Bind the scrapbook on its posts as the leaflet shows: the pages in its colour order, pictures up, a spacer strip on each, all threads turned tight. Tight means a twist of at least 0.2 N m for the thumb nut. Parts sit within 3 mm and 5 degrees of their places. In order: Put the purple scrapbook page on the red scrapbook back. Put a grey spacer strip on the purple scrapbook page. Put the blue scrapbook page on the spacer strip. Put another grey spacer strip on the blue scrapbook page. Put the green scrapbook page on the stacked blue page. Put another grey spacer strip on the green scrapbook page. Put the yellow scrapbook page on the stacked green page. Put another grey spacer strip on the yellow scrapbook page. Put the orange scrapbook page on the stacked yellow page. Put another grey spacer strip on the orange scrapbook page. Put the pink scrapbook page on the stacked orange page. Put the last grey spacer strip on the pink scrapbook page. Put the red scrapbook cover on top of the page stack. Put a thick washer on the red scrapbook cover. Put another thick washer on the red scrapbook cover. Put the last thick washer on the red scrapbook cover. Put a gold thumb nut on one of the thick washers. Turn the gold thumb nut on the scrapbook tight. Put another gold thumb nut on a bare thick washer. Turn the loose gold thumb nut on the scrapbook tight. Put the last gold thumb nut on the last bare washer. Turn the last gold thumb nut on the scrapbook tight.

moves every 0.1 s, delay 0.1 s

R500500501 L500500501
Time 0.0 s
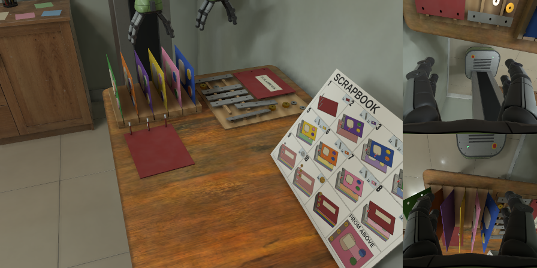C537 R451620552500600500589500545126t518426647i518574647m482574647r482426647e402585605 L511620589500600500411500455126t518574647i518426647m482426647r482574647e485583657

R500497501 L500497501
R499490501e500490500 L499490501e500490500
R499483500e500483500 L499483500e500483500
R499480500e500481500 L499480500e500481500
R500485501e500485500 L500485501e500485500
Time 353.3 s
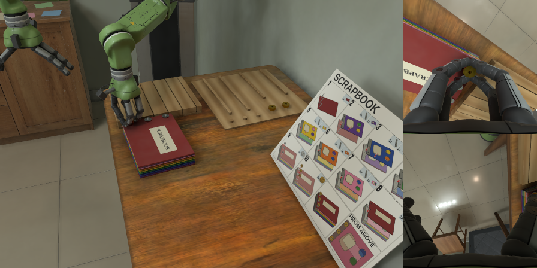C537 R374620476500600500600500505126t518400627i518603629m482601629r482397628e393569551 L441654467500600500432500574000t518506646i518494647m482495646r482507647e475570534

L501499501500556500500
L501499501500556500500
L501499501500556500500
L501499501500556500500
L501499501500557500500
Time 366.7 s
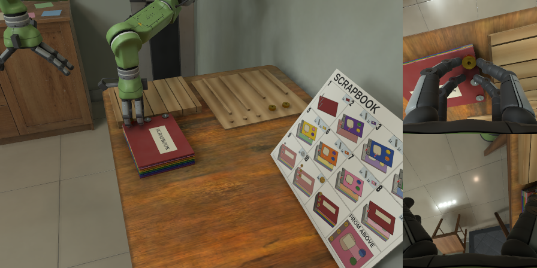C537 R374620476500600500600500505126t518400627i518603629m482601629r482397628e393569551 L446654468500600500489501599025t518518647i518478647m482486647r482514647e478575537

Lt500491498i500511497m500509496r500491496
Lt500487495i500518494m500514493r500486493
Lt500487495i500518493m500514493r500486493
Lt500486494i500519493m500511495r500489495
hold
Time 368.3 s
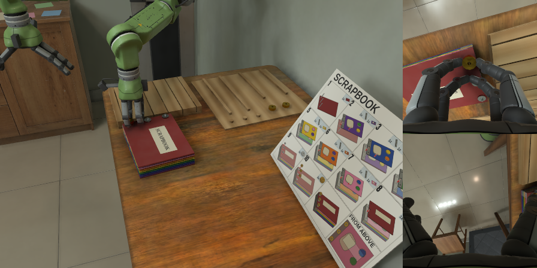C537 R375620476500600500600500505126t518400627i518603629m482601629r482397628e393569550 L446655468500600500497500600019t519516646i518481646m482495643r482505643e478575536

L500502498500521500500
L500502498500520500500
L500502499500516500500
hold
L500502501499503499500
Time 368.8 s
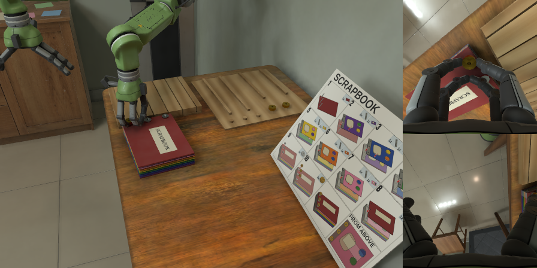C537 R375620476500600500600500505126t518400627i518603629m482601629r482397628e393569550 L446655466499600500531500595019t518516646i518481646m482495643r482505643e477575535

hold
hold
L500502501500501500500t500480491i500526489m500519490r500482490
L500502500500508500500t500479490i500527488m500520489r500481489
L499502499500516500500r500480489
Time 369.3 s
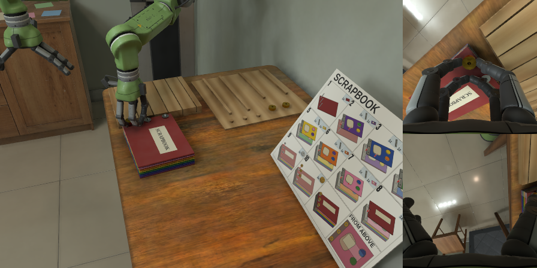C537 R375620476500600500600500505126t518400627i518603629m482601629r482397628e393569550 L446655466500600499533501594019t519516646i518481646m482495643r482505643e477576535

L499502499500520500500i501528488
L498502499500521500500
L498502499500521500500
L498501499500521500500
L498502499500521500500
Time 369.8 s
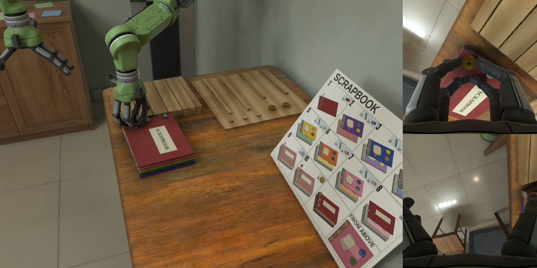C537 R375620476500600500600500505126t518400627i518603629m482601629r482397628e393569550 L445655465499600500565501576019t519516646i518481646m482495643r482505643e477576534

L497502500500519500500
L498502501500512500500
L499502502500505500500
hold
hold
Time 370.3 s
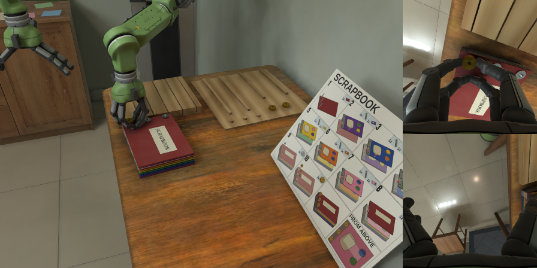C537 R375620476500600500600500505126t518400627i518603629m482601629r482397628e393569550 L444655464499600500580501560019t519516646i518481646m482495643r482505643e476575533

hold
hold
L500503502
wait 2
L499502502499502500500
L498503502500509500500
L498503501500516500500
L497502501500520499500
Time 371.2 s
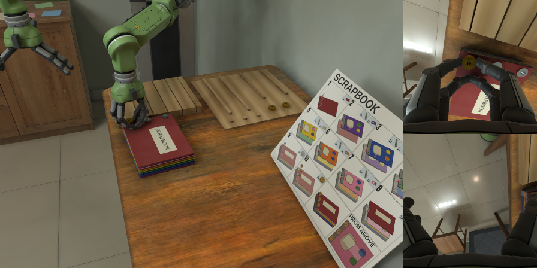C537 R375620476500600500600500505126t518400627i518603629m482601629r482397628e393569550 L444655464499600500585501553019t519516646i518481646m482495643r482505643e476576533

L497502501500520499500i501528488
L497503502500515500500i501528488
L498502502500510500500i501527488
L499502502500508500500i501527488
L499502502500507500500i501527488
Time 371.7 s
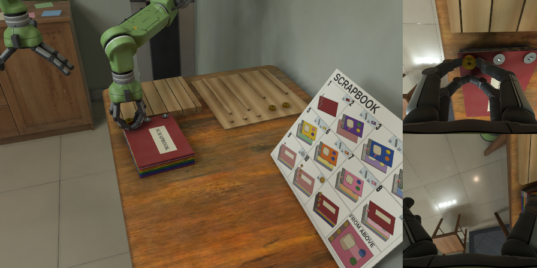C537 R375620476500600500600500505126t518400627i518603629m482601629r482397628e393569550 L443655463500600500596500529019t519516646i518481646m482495643r482505643e475575532

L499502503500507500500i501527488
L498502503500508500500i501527488
L498503502500513500500i501527488
L497503502500516500500i502527488
L498502503500512500500i502527488
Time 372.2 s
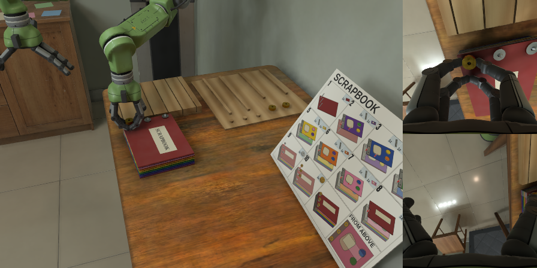C537 R375620476500600500600500505126t518400627i518603629m482601629r482397628e393569550 L442655463500600501599500512019t519516646i518481646m482495643r482505643e475575531

L499502503i502527488
Li502527488
L501499501i502527488
Li502527488
Li502528488
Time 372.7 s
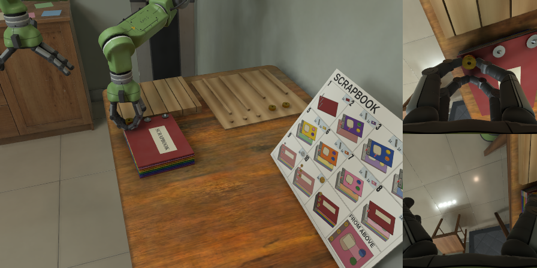C537 R375620476500600500600500505126t518400627i518603629m482601629r482397628e393569550 L442655463500600501600500505019t519515646i518481646m482495643r482505643e474575531

Li502528488
Li502528488
L500500502500502500500i502528488
L499501502500509500500t499479490i502528488
L498501502500516500500i502528488
L497501502500520500500i502528488
L497502502500521500500i502528488
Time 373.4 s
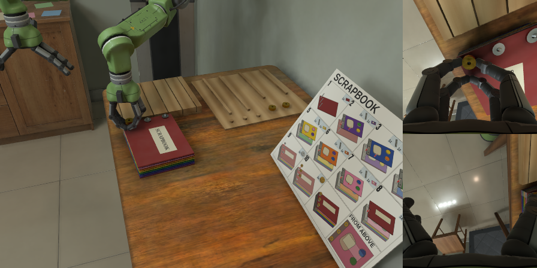C537 R375620476500600500600500505126t518400627i518603629m482601629r482397628e393569551 L441655463500600501600500493019t518515646i518481646m482495643r482505643e474575531

L497502502499520500500i502528488
L497501503499520500500t500479490i502528488
L498502503500521500500i502528488
L498502503500519500500i502528488
L499502503500512500500i502528488
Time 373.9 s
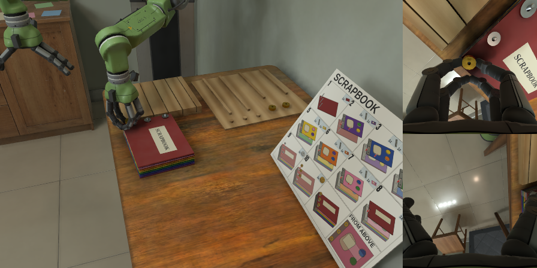C537 R375620476500600500600500505126t518400627i518603629m482601629r482397628e393569550 L440655463500600500589500454019t518515646i518481646m482495643r482505643e473576531

Li502528488
Li502528488
Li502528488
Li502528488
Li502528488
L500502502500502500500i502528488
L499502503500509500500i502528488
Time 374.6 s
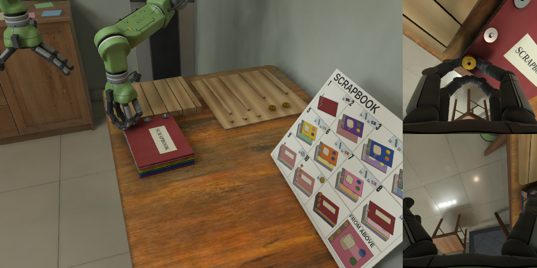C537 R375620476500600500600500505126t518400627i518603629m482601629r482397628e393569550 L439655463500600500586500448019t518515646i518481646m482495643r482505643e473576531

L499502504500516501500i502528488
L499502504500520501500i502528488
L498502505500521500500i502528488
L499502505500521500500i502528488
L499502505500519500500i502528488
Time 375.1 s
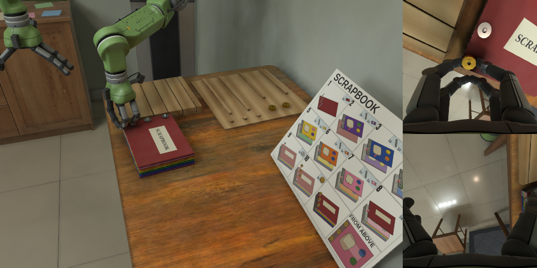C537 R374620476500600500600500505126t518400627i518603629m482601629r482397628e393569550 L438655464500600500566500425019t518515646i518481646m482495643r482505643e472577532

L500502505500515500500i502528488
L500502504500510500500i502528488
L501502504500507500500i502528488
L501502504500507500500i502528488
L501503504500507501500i502528488
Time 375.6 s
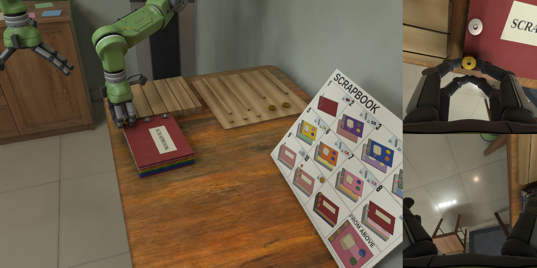C537 R374620476500600500600500505126t518400627i518603629m482601629r482397628e393569551 L438655465501600500549500413019t518515646i518481646m482495643r482505643e472578533

L501503503500506501500i502528488
L501502503500504500500i502528488
Li502528488
Li502528488
Li502528488
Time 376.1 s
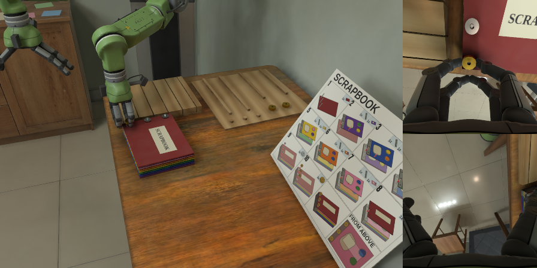C537 R374620476500600500600500505126t518400627i518603629m482601629r482397628e393569551 L437655465501600500542500409019t518515646i518481646m482495643r482505643e472579533

Li502528488
Li502528488
L501502503500502501500i502528488
L501502504500509501500i502528488
L501503505500516500500i502528488
L501503506500520500500i501528488
L501502506500521500500i501528488
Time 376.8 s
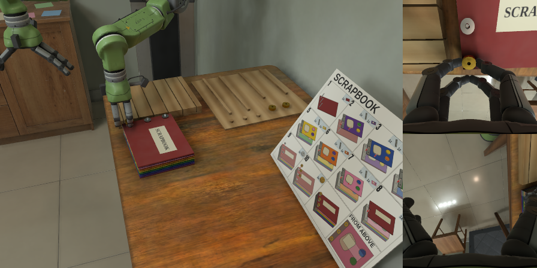C537 R374620476500600500600500505126t518400627i518603629m482601629r482397628e393569551 L437655466500600500524499403019t518515646i518481646m482495643r482505643e473580534

L501502506500521500500i501528488
L502503506500521500500i501528488
L502502506500521500500i501528488
L502502506500519500500i501528488
L502503504501512500500i501528488
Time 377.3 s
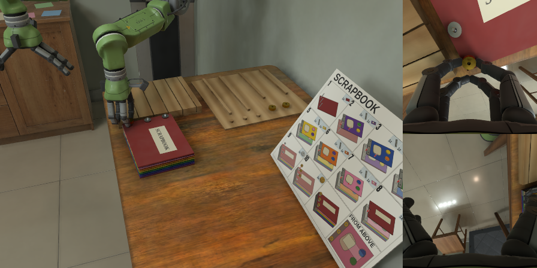C537 R374620476500600500600500505126t518400627i518603629m482601629r482397628e393569551 L437655467500600499491499400019t518515646i518481646m482495643r482505643e473582536

Li501528488
Li501528488
Li501528488
Li501528488
Li501528488
L503502503500502500500i501528488
L503502504500510500500i501528488
L503502505500517500500i501528488
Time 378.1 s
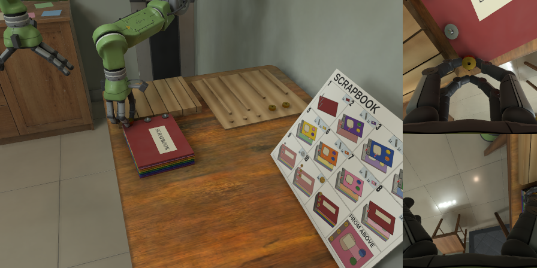C537 R374620476500600500600500505126t518400627i518603629m482601629r482397628e393569550 L437655468500600500484500401019t518515646i518481646m482495643r482505643e473582536

L503502506500520500500i501528488
L504502506500520500500
L504502505501521500500
L504503505501521500500
L505503505500521500500
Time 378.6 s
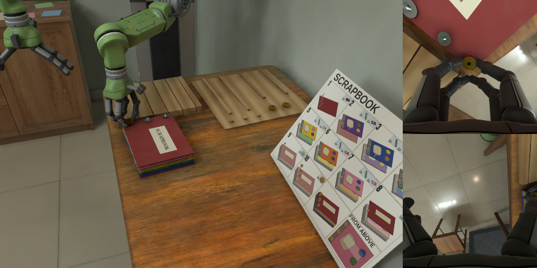C537 R374620476500600500600500505126t518400627i518603629m482601629r482397628e393569550 L437655469500600499452500412019t518515646i518481646m482495643r482505643e474584538

L505502505500519500500
L504502503501512500500
hold
hold
L501499501500500500500i501526489r500481490
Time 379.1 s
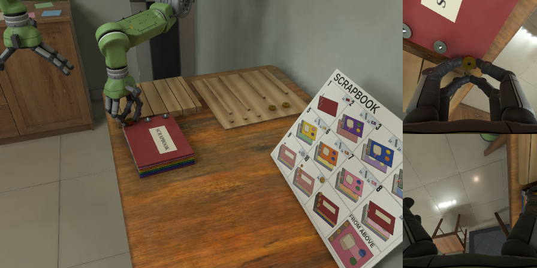C537 R374620476500600500600500505126t518400627i518603629m482601629r482397628e393569550 L438655470500600500432500427019t518515646i518481646m482495643r482505643e474585538

Lt500490496i501513496m500509496r500491496
Lt500501500i500501500m500500501r500499500
Li500499500m500499500r500501500
Lt500502500i500499500m500499500r500501500
Lt500501500i500498500m500498499r500502499
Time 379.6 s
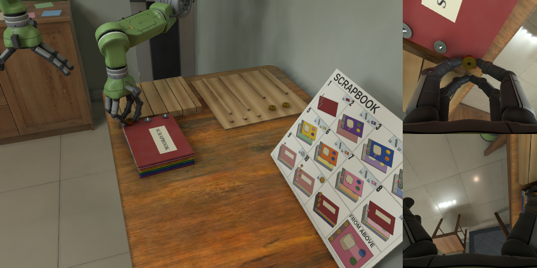C537 R374620476500600500600500505126t518400627i518603629m482601629r482397628e393569550 L438655470500600500432500427023t518517646i518479646m482493644r482507644e474585539

Lt500503500i500497500m500497500r500503500
Lt500505500i500495500m500489501r500511501
Li500496500m500488502r500512502
Lt500502500i500499500m500489502r500511502
Li500502500
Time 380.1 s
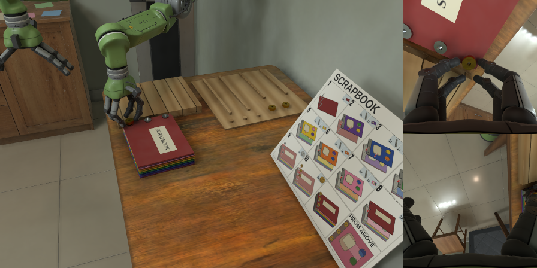C537 R374621476500600500600500505126t518400627i518603629m482601629r482397628e393569550 L438655470500600500432500427033t518523646i518474647m482483645r482517645e474585538

L502495501i500504500m500496501r500504501
L502489502i500503500
L502484502
L502483502
L502488501
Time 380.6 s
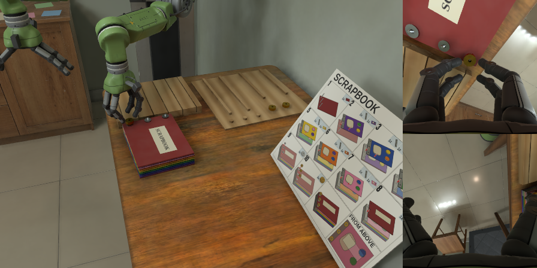C537 R374620476500600500600500505126t518400627i518603629m482601629r482397628e393569551 L438650471500600499432500427029t518523647i518477646m482478646r482522646e475585539

hold
hold
hold
L501499501500496500500
L506499500500478501500
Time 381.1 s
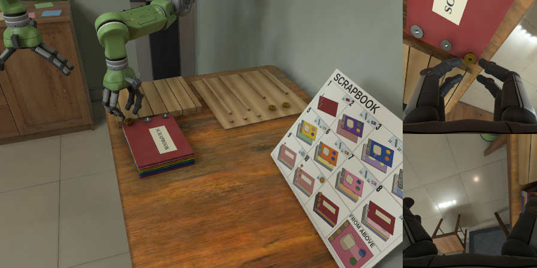C537 R374621476500600500600500505126t518400627i518603629m482601629r482397628e393569550 L438648470500600500432500427029t518523647i518477646m482478646r482522646e475584539

L510499498500458501500
L513500497501448500500
L513499496501446500500
L513499496500445500500
L512500498500445500500
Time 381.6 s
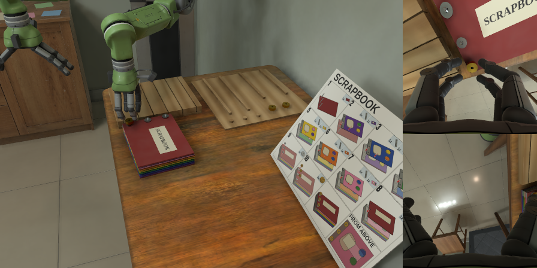C537 R374620476500600500600500505126t518400627i518603629m482601629r482397628e393569551 L443648469500600500505500400029t518523647i518477646m482478647r482522646e477582538

L508499499500446500500
L504499500500446500500
L501499501500446500500
L500499501501446500500
L500499501501446500500
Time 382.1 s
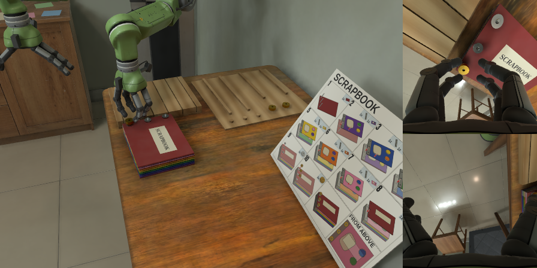C537 R374620476500600500600500505126t518400627i518603629m482601629r482397628e393569551 L446648468500600500586500450029t518523647i518477646m482478647r482522646e479580538

L501499501500446500500
L501500502500445500500
L501499501500445500500e499496498
L501499501500446500500
L501499501500446500500
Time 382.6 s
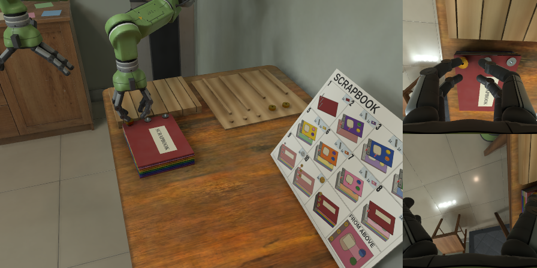C537 R374621476500600500600500505126t518400627i518603629m482601629r482397628e393569551 L446648468500600500589500545029t518523647i518477646m482478647r482522646e478576538

L501499501500446500500
L501499501500445500500t500501500i500499500m500499500r500501500
L501499501500445500500
L501500501500449500500
L501505501500468500500m500499500
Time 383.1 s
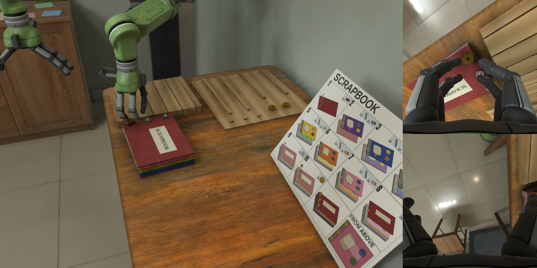C537 R374621476500600500600500505126t518400627i518603629m482601629r482397628e393569550 L446648468500600500512500599031t518523647i518477647m482477647r482523646e478572537

L501511502500488500500
L501513502
L500511501
L501507501
L501502501
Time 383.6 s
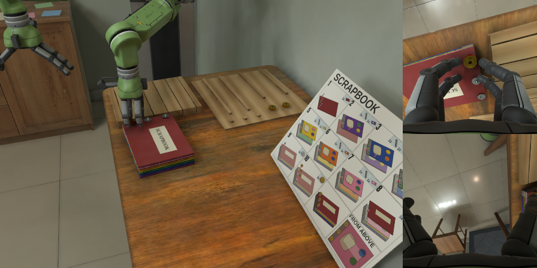C537 R374621476500600500600500505126t518400627i518603629m482601629r482397628e393569551 L446654468500600500492500600031t518523647i518477647m482477647r482523646e477573536

hold
Le502510502
hold
hold
hold
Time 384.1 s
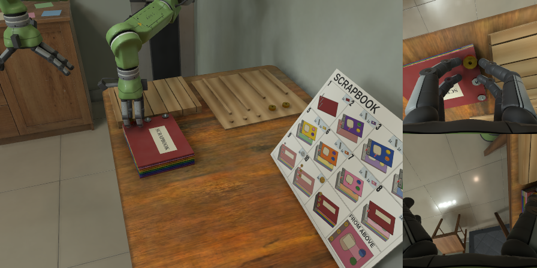C537 R374621476500600500600500505126t518400627i518603629m482601629r482397628e393569551 L446654468500600500493500600031t518523647i518477647m482477647r482523646e478574537

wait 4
L501499502500495501500
L501500503500490501500
L501500504500488500500
L500499504500490500500
L500499503500494500500
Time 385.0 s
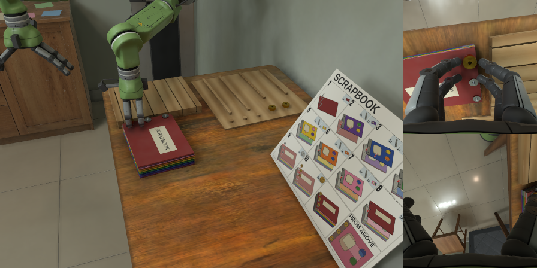C537 R374620476500600500600500505126t518400627i518603629m482601629r482397628e393569551 L446654469499600500478500598031t518523647i518477647m482477647r482523646e478574537

L501500502500497500500
L501499501
L501499501t500497500i500503500m500503500r500498500
Lt500495500i500505500m500505500r500496500
hold
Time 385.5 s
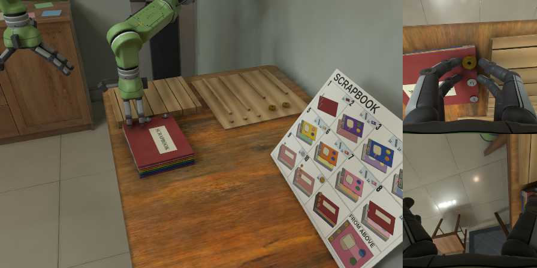C537 R374621476500600500600500505126t518400627i518603629m482601629r482397628e393569550 L446654469499600500475500597029t518522647i518478647m482478647r482522646e478574537

Lt500495500i500505500m500505500r500496500
Lt500495500i500500499m500505500r500496500
Lt500495500m500505500r500496500
Lt500501500i500499500m500505500r500496500
Lm500505500r500496500
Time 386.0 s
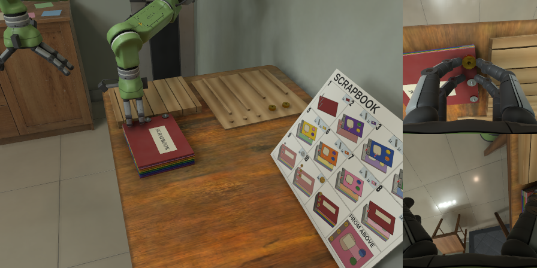C537 R374620476500600500600500505126t518400627i518603629m482601629r482397628e393569551 L446654469499600500475500597022t518516647i518479646m482485647r482516646e478574538

Lm500505500r500496500
Lm500503500r500496500
Lt500496499i500505499m500503499r500497499
Lt500491497i500512496m500509495r500491496
Lt500495500i500505500m500501500r500498500
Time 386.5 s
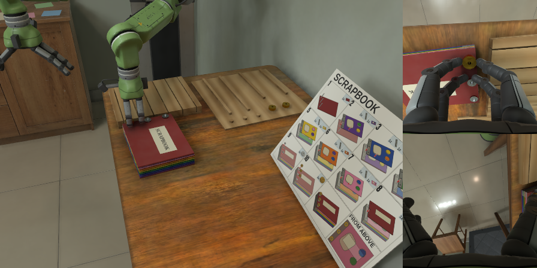C537 R374621476500600500600500505126t518400627i518603629m482601629r482397628e393569550 L446654469499600500475500597022t518517647i518480647m482490646r482511646e478574537

Lt500496499i500506498m500504499r500496499
Lt500492497i500513496m500509497r500492497
Lt500488494i500519492m500515492r500485493
Lm500514493
Lt500487494i500520492m500514493r500486493
Lt500487495r500486494
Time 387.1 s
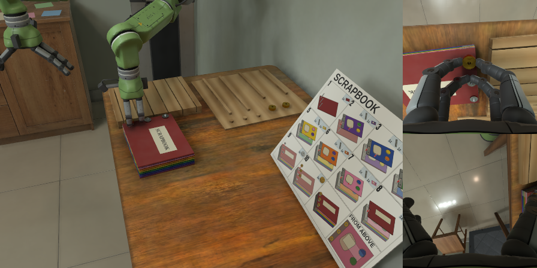C537 R374621476500600500600500505126t518400627i518603629m482601629r482397628e393569550 L446655469500600500475500597018t518516646i518481646m482496645r482506645e478574537

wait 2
L501499501t500483493i500525490m500520490r500481490
L501500501t500482492i500527488m500521488r500479488
L501501501
Lm500521488
L501501501
L501502501
L501502501500505500500
L501502499500513500500
L501502499500518500500
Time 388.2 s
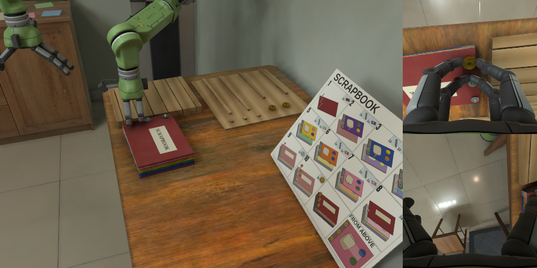C537 R375620476500600500600500505126t518400627i518603629m482601629r482397628e393569550 L446655469499600500483500599018t518516646i518482646m482496645r482506645e478574537

L501501498500520499500
L501502498500521499500
L500502498500521500500
L500502499500517500500
hold
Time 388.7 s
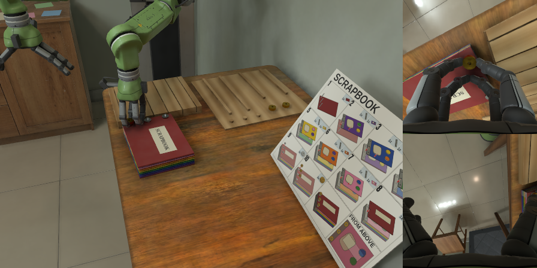C537 R375620476500600500600500505126t518400627i518603629m482601629r482397628e393569550 L446655467499600500517500598018t519516646i518482646m482496645r482506645e478575536

hold
hold
L500502501500503500500t500480491i500528487m500523486r500477487
L500502500500508500500i500529487m500524486
L500502500500511500500t500479490r500477486
